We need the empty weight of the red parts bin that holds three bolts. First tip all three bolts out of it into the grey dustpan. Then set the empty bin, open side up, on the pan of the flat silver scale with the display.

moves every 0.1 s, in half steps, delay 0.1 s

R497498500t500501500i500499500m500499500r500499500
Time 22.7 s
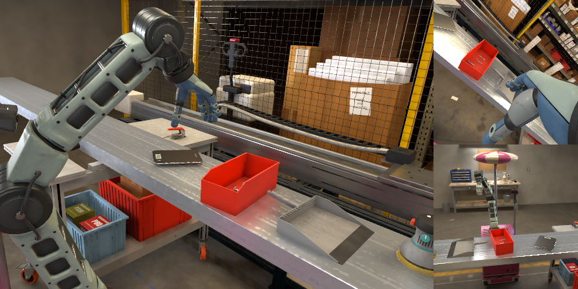C519 R487550437500600500570500571081t513490603i518589604m503590605r489590602l476588586e406583399

R499502507500502500500t500509501i500491501m500491500r500491500l500493504
R503508517501506499500t500511501i500486501m500488500r500488500l500491504
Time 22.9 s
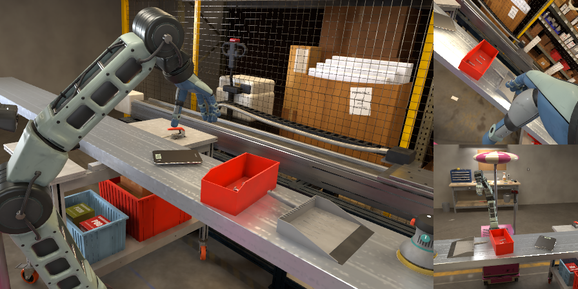C519 R487550438500600500571500571081t513491604i518588605m503589605r489589602l476588586e406583399

R507516534501510499500t500515501i500486501m500488500r500489500l501491504
R512526552503516497500t500513500i500488500m500488500r500488500l501491503
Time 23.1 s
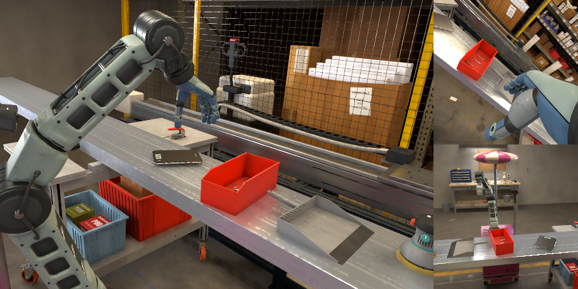C519 R487551440501600501573499569067t513499604i518578605m503580605r489580602l476580590e405583399

R517536570504524496500t500511500i500491500m500488500r500488500l500490502
R520542584506528497500t500511500m500496500r500492500
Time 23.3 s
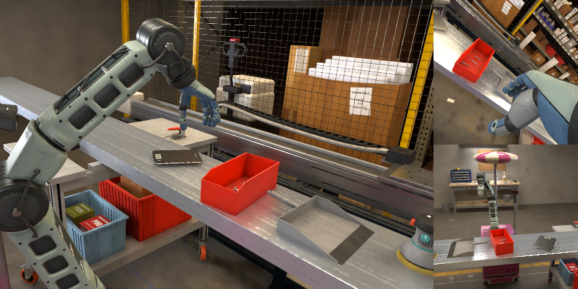C519 R489554447502600502577497564052t513507605i518571606m503573605r490573602l477576591e403583400

R523546593506530497500t500503500m500497500r500498500l500496500
R524546594505530494500t501509499i500495499m500497499r500499500l500499500
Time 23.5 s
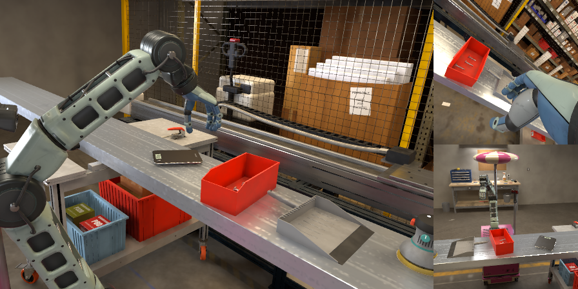C519 R492559457503600503584496554043t513513605i518567606m503569605r490568602l477570592e401583403

R523546593505530494500t502521495i500487498m500492499
R522548594507530496500t500498500i500501500m500498500
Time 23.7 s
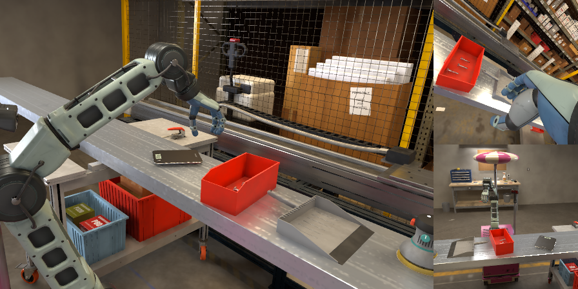C519 R495565467506600505589493544037t513516604i518564605m503567605r490568602l477569592e399582407

R522546591507530496500
R522546591505530494500
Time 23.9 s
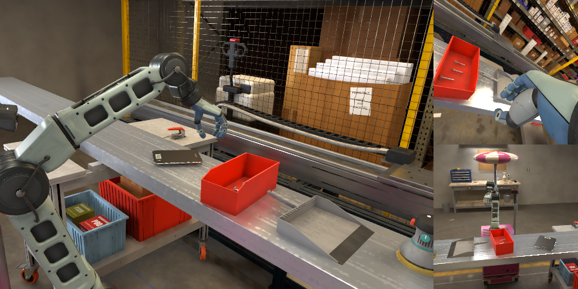C519 R498570477508600506594491534029t513522603i518562605m503565605r490568602l477569592e398581412

R523546593504528496500
R523546590506528497500
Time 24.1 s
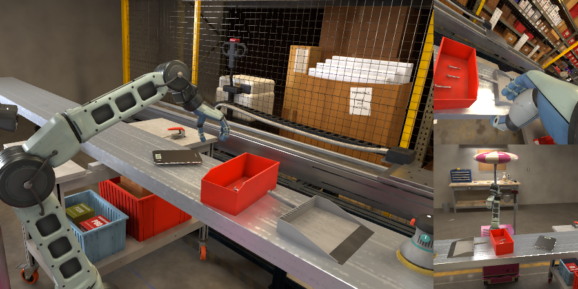C519 R501575488510599507597488522040t513513604i518566605m503566605r490567602l477569592e398580417

R523546590507530496500
R523548593505530494500
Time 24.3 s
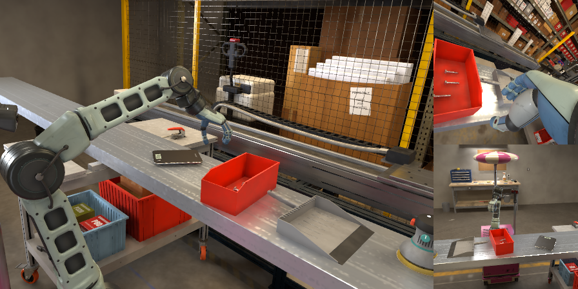C519 R503580498512599508599487511041t513512604i518567605m503566605r490567602l477569592e401579422

R523546593505530494500
R523546593507530496500
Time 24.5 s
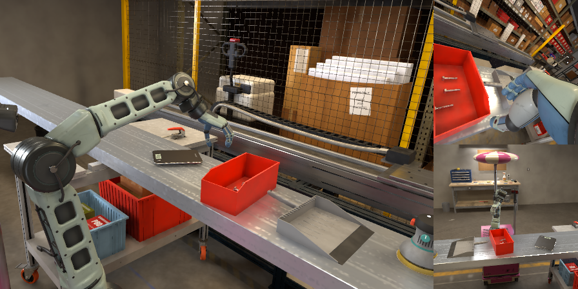C519 R506586509515599508599485500042t513512604i518567605m503566605r490567602l477569592e405577428

R523544590507530496500
R523548593506530497500
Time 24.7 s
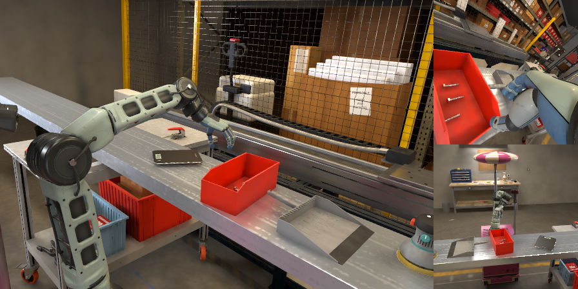C519 R509591519518598508598483488042t513512604i518567605m503566605r490567602l477569592e411576433

R523546593506530497500
R522544591507530496500
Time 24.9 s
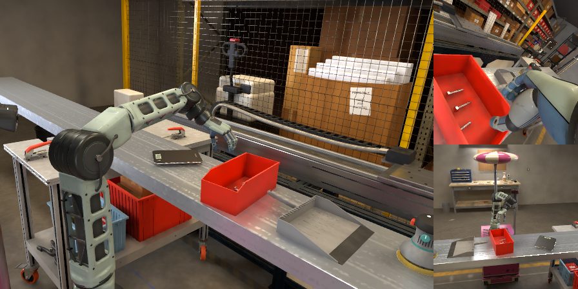C519 R512596529520598508596483476042t513512604i518567605m503566605r490567602l477569592e422575439

R520542584505526494500
R518538574504522496500
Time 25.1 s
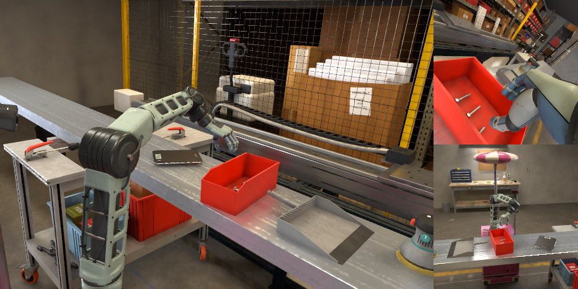C519 R515601539522597508592482465042t513512604i518567605m503566605r490567602l477569592e437575445

R512528558504518498500
R508516535503512500500
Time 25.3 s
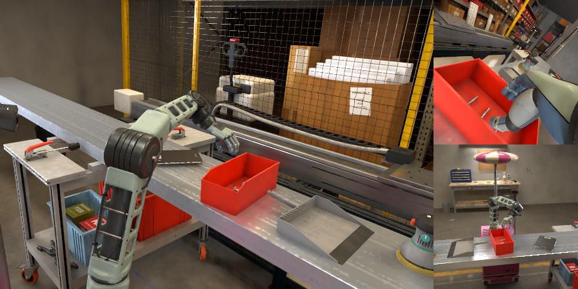C519 R517605547524597508589481458042t513512604i518567605m503566605r490567602l477569592e449577451

R503508517501506499500
R500504506
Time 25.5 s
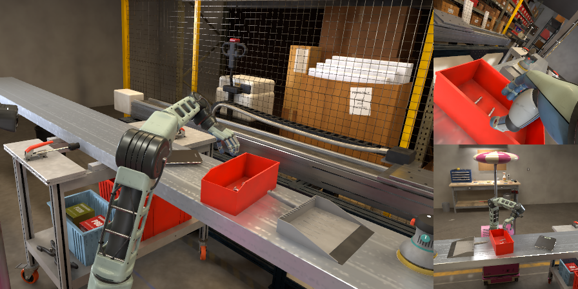C519 R518607550525597507587481454042t513512604i518567605m503566605r490567602l477569592e455579456

R497498500
hold
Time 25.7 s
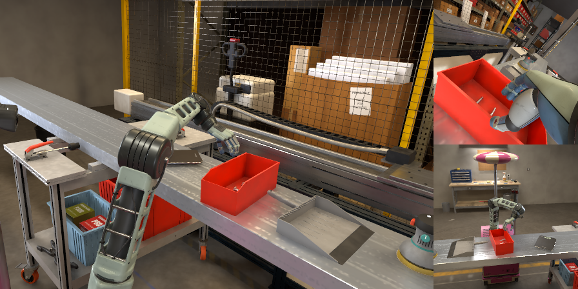C519 R518607551525597507587481454042t513512604i518567605m503566605r490567602l477569592e456579457

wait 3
R498494496
hold
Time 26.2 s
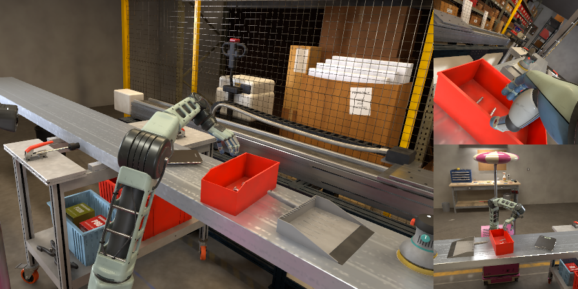C519 R518607551525597507587481454042t513512604i518567605m503566605r490567602l477569592e456579457

R497496497
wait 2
R498510496500502500500
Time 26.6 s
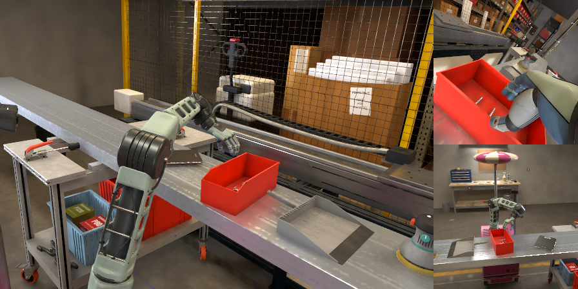C519 R518607550525597507587481454042t513512604i518567605m503566605r490567602l477569592e456579456

R500524492t500505500i500496500m500496500r500496500l500496500
R500542489i500495500m500495500r500495500
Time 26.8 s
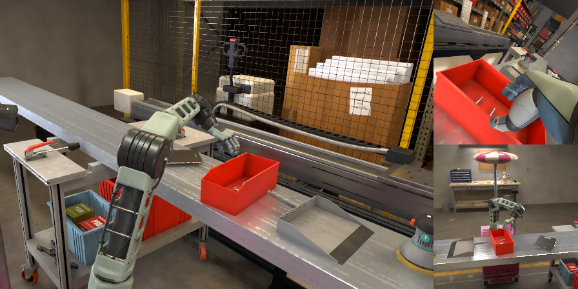C519 R518608550525597507587481454042t513512604i518567605m503566605r490567602l477569592e456579456

R500554489i500495500r500495500l500496500
R501564493t500510498i500495499l500497500
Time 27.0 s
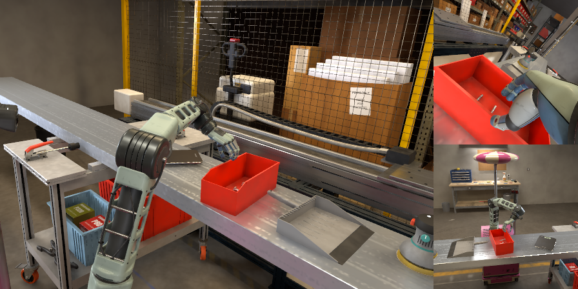C519 R518612549525597507586481453036t513515605i518564605m503563605r490565602l477566592e455578455

R498564496t500501500i500499500
R497556497
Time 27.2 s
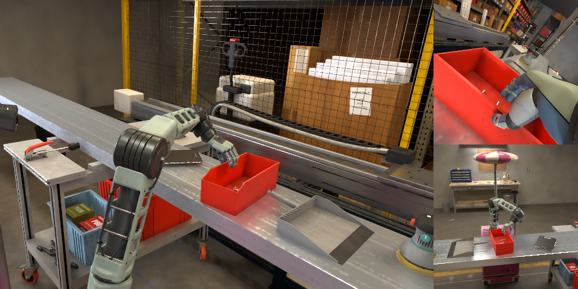C519 R519620548525597507586481453030t513518604i518561605m503561605r490562602l477564592e454578455

R499548499
R499532499
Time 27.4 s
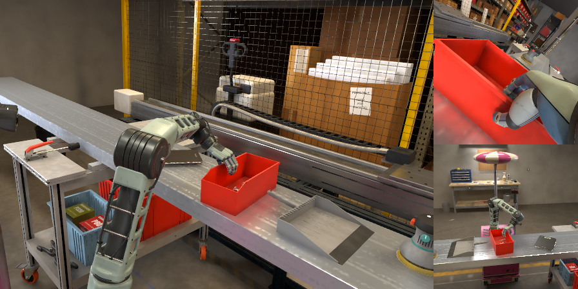C519 R518626548525597507586481453029t513519604i518561605m503561605r490562602l477563592e454578455

R499518499
R499506499
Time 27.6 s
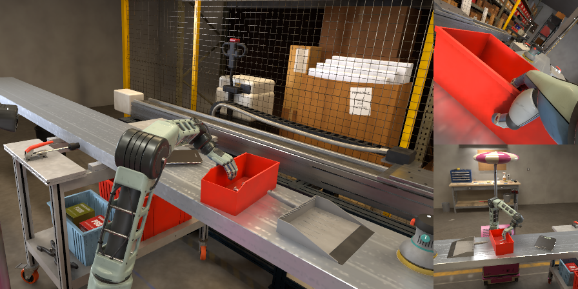C519 R519631548525597507586481453031t513518604i518561605m503561605r490562602l477563592e455578455

hold
hold
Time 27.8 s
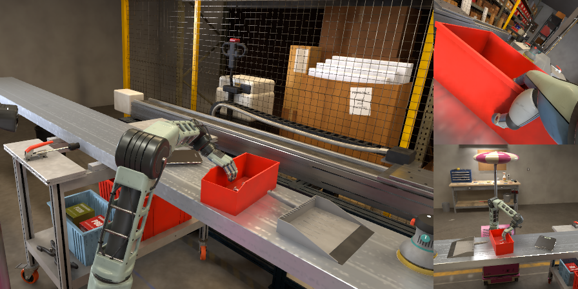C519 R519632548525597507586481453031t513518604i518561605m503561605r490562602l477563592e455579455

Rt500504500i500496500m500496500r500495500l500496500
Ri500495500m500495500l500495500
Rt500505500i500495500m500495500r500495500l500495500
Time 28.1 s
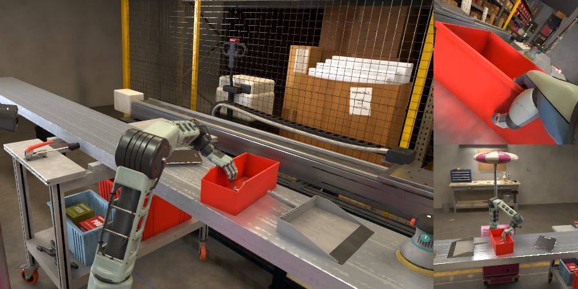C519 R519632548525597507586481453030t513518605i518561605m503560605r490561602l477563592e455579455

Rt500504500i500495500m500495500r500494500l500495500
Rt500499500i500495500m500495500r500495500l500495500
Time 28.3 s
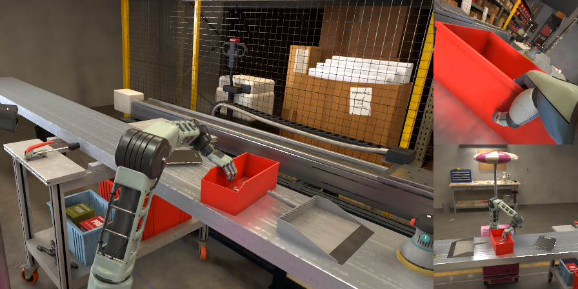C519 R519632548525597507586481453023t513521605i518557605m503557605r490557602l477559592e455578455

Rt500499500i500495500m500495500r500494500l500494500
Ri500494500m500495500r500494500l500494500
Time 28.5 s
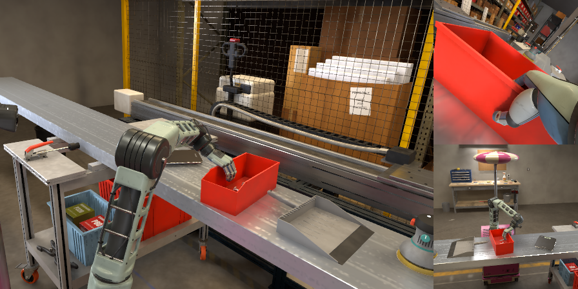C519 R519632548525597507586481453020t513521605i518554605m503554605r490554602l476556592e455578455

Ri500494500m500495500r500494500l501494500
Ri500494500m500495500r500494500l501494500
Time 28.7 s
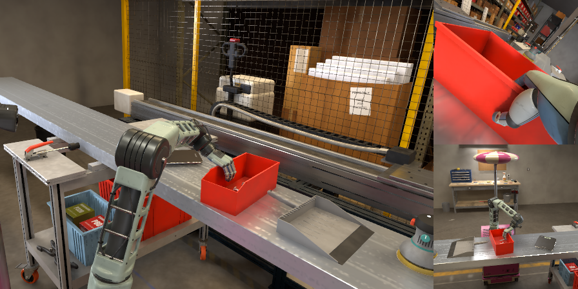C519 R519632548525597507586481453018t513520605i518551606m503551605r490550602l476552592e455579455

Ri500494500m500495500r500494500l500494500
Ri500494500m500495500
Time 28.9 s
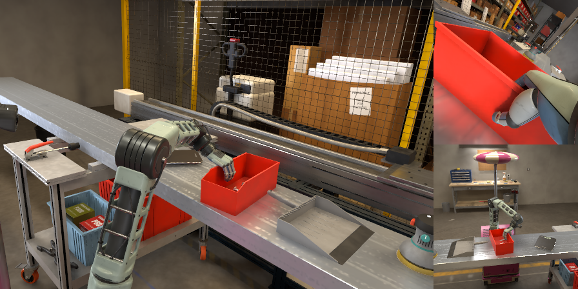C519 R519632548525597507586481453015t513520605i518547606m503548605r490547603l477548592e455579455

Rt500507499i500497499m500499500
Rt501520495i499491496m500496498
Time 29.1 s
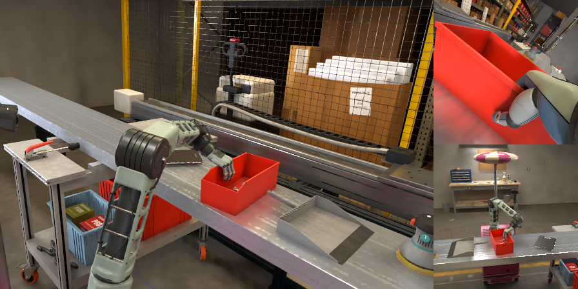C519 R519632548525597507586481453012t513520605i518544606m503545605r489543603l476545592e455579455

Rt503533487i498485492m501493496r500496500l501496500
Rt505538479i498483489m501490494
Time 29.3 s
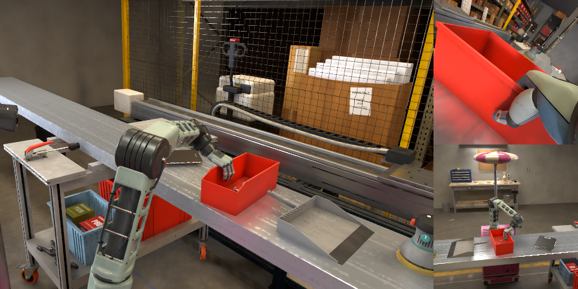C519 R519632548525597507586481453004t513525604i517539604m503544605r490542603l476544592e455579455

Rt504534481i498481488
Rt504532482i497476486m500492496l500498499
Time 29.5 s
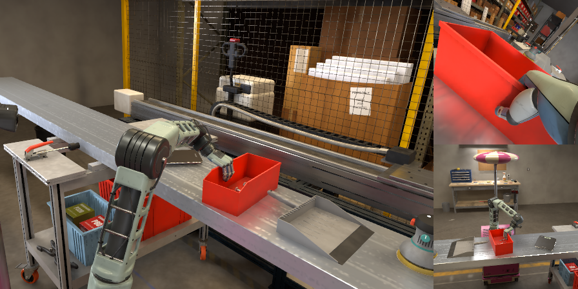C519 R519632548525597507586481453000t514531603i518541605m505540603r489540603l477542592e455579455

hold
hold
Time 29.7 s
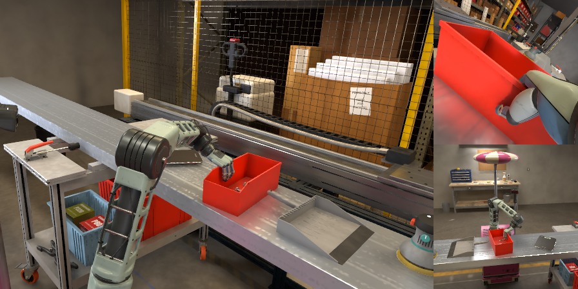C519 R519632548525597507586481453000t514531603i518541605m505540603r489539603l477540592e455579455

Ri497476485
hold
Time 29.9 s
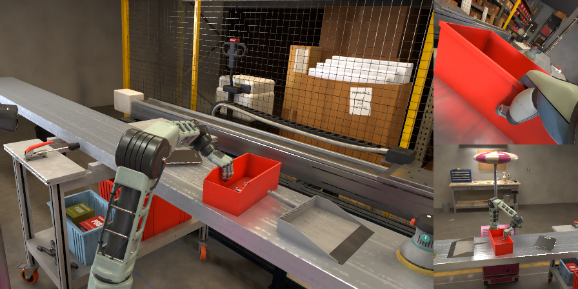C519 R519632548525597507586481453000t514531603i518541605m502539603r489539603l477540591e455579455

hold
hold
R497496500
hold
R497494500
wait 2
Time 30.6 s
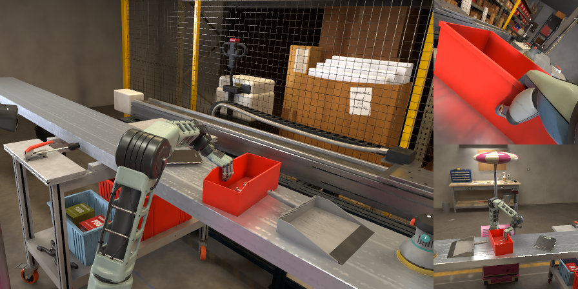C519 R519632549525597507586481453000t514531603i518541605m502539603r489539603l477540591e455579455

Rt503532482i497476485m502492495
R496492499499500499500
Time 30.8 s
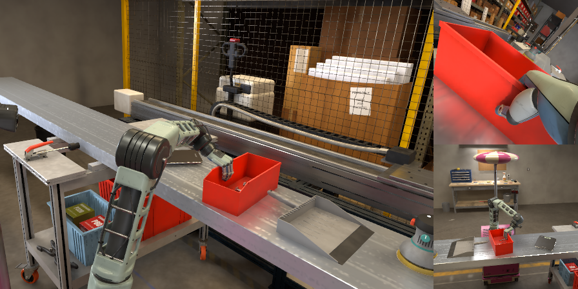C519 R519632549525597507586481453000t514531603i518541605m502539603r489539603l477540591e455579455

R496484499496498496500
R497470500496496493500
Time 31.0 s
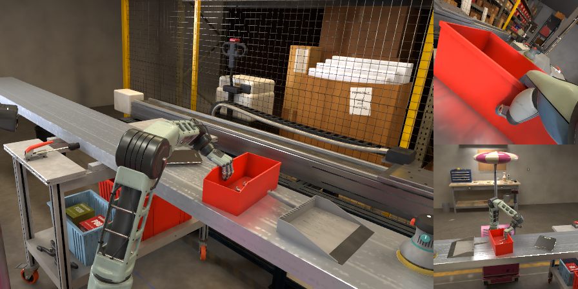C519 R518631549526596506586480454000t514531603i518541605m504539603r489539603l477540591e455579456

R499456499494496492500e498500496
R497456497494496495500
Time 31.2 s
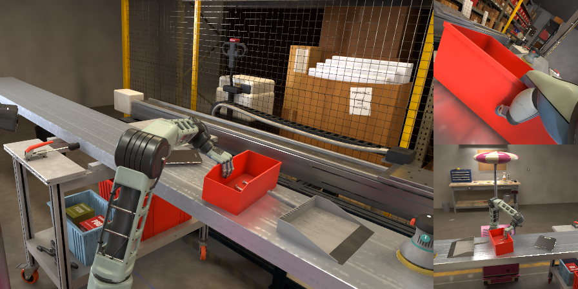C519 R518628549528596505587477455000t514530603i518541605m504539603r489539603l477540591e455578456

R499464499
R497474500
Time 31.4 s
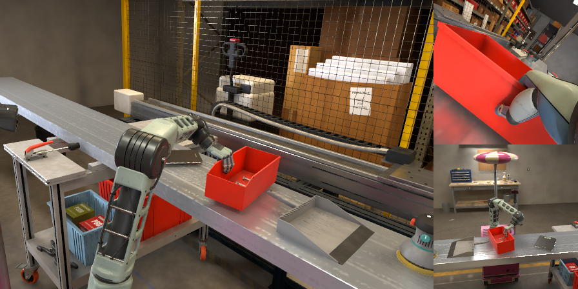C519 R518623549529596503587475457000t514530603i518540605m504539603r489539603l477540591e455578455

Rt502532482i497476485l501499500
R497494497
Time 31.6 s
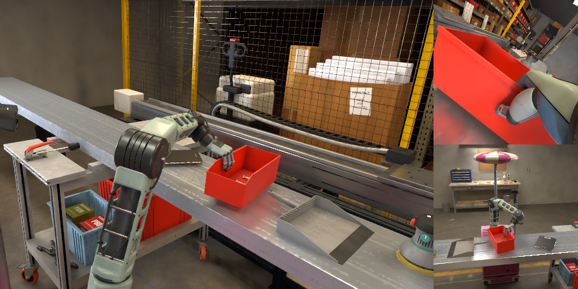C519 R518622549529596503587475457000t514530603i518540605m504539603r489539603l477540591e454578455

R497494497500500497500
hold
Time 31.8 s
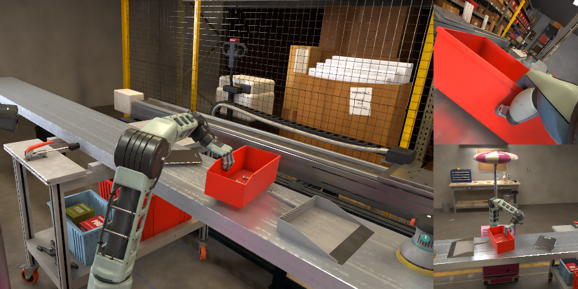C519 R518622549529596504587475457000t514530603i518540605m504539603r489539603l477540591e454578455

R500490497499500499500
R504480493497498500500
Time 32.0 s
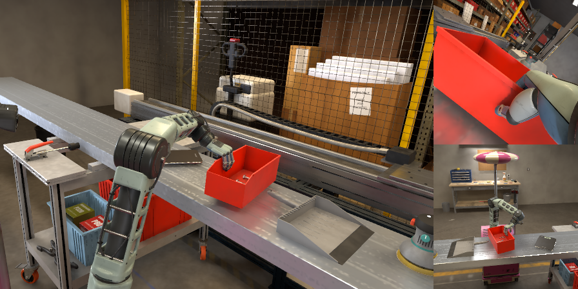C519 R518621549529596504587475457000t514530603i518540605m504539603r489539603l477539592e454578455

R511464488493496502500
R519448482490496505500
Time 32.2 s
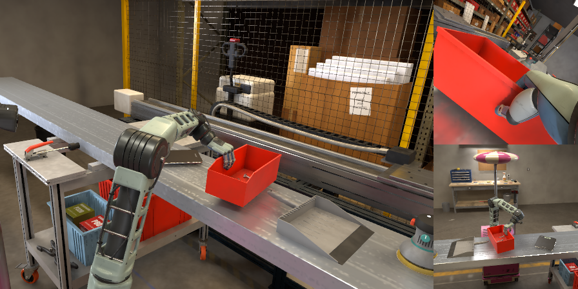C519 R519619548528596503587475458000t514530603i518540605m504539603r489539603l477539592e454578455

R529434475486492509500t501532483i497475485
R540426466482490513500
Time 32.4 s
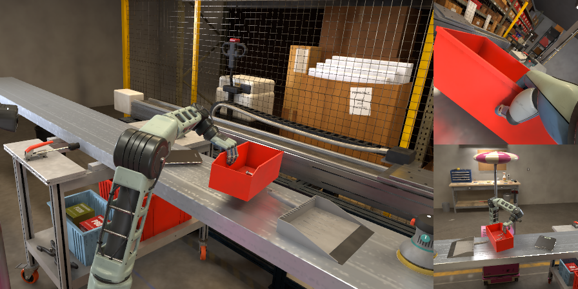C519 R522613546525597499589476461000t514530603i518540605m504539603r489539603l477539592e454578454

R548428460478488515500
R554438457477484516500
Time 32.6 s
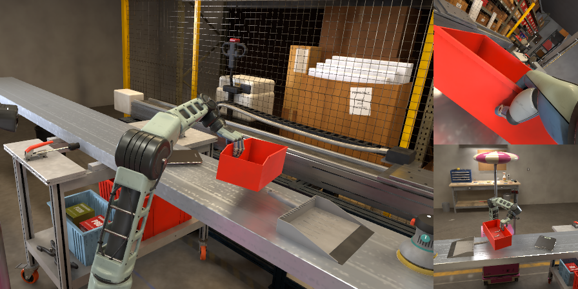C519 R527605541519598493592479467000t514530604i517540605m504539603r489539603l477540592e455578454

R555446456474484516500t501533482i497476485r501494497l501498499e540510501
R558450453471484517500
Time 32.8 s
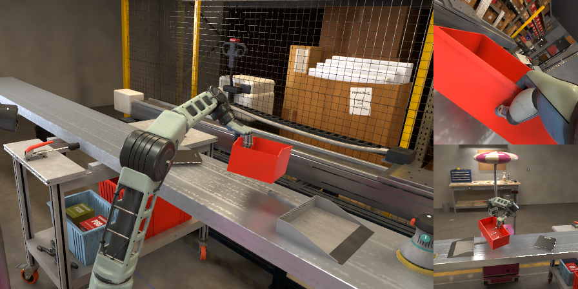C519 R532599537513598485595483474000t514530604i517539605m504539603r489539603l477540592e458579454

R561454450471482517500
R556454451472482515500
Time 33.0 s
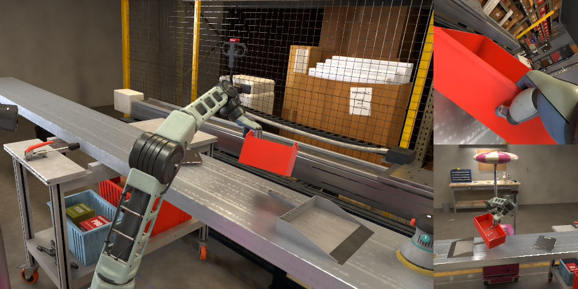C519 R539594531507597475598488482000t513530604i517539605m504539603r489538602l477539591e464581455

R558454453471482514500
R558456453468482514500
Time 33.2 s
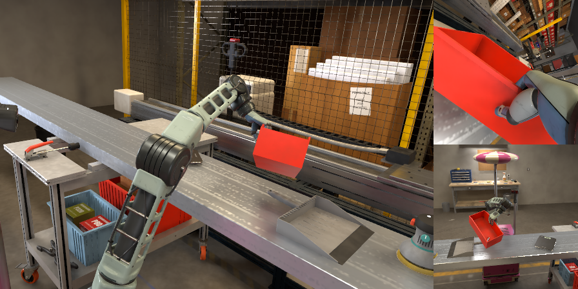C519 R546590525503594465599493490000t513529604i517539604m504539603r489538602l477540591e468582456

R555456453469482512500
R555458453469482510500
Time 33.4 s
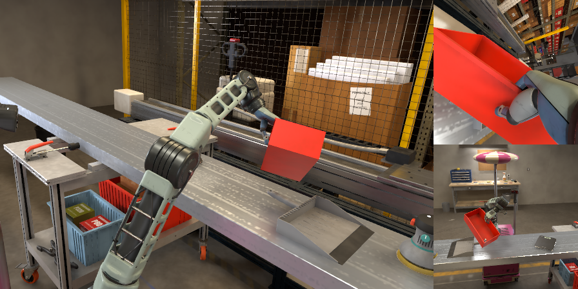C519 R552585520500589454600498497000t513529604i517539604m504539603r489538602l477540591e473585459

R554462454469480510500
R555466453468480511500
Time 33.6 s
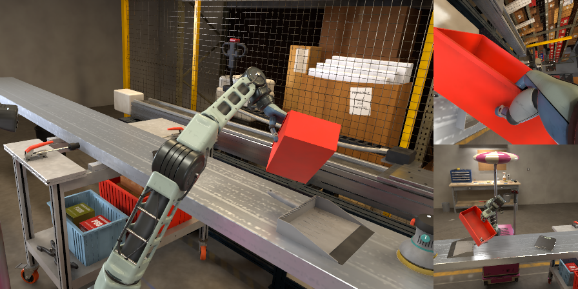C519 R558581514500583445600503504000t513529604i517539604m504539603r489538602l477540591e478587461

R555472453468480508500e539524514
R554482454469480507500
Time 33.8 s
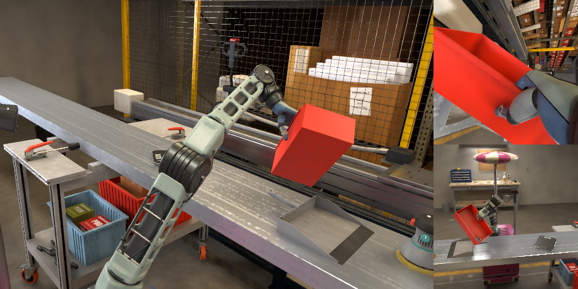C519 R565577509500576435599509511000t513529604i517539604m504539603r489538602l477540592e482590464

R555490453469480507500
R554498454468480505500
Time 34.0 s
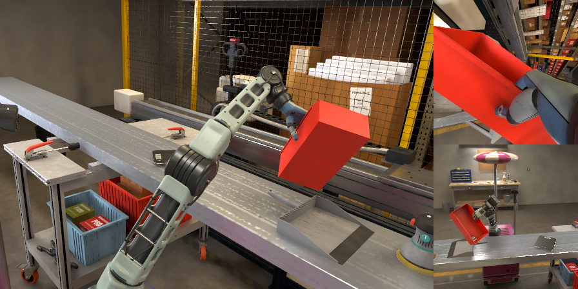C519 R571576503503568427597514517000t513529604i517539604m504539603r488538603l477540592e486592464

R552502453468478505500
R551502452469478504500
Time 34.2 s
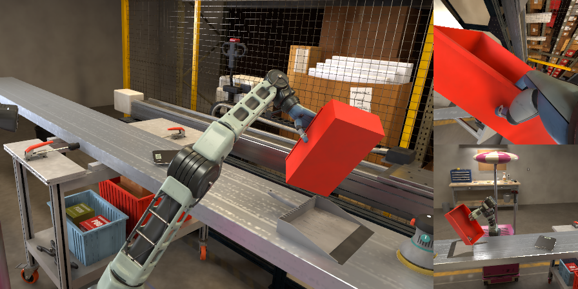C519 R577576498507559419595520523000t513529604i517539604m504539603r488538603l477540592e488593463

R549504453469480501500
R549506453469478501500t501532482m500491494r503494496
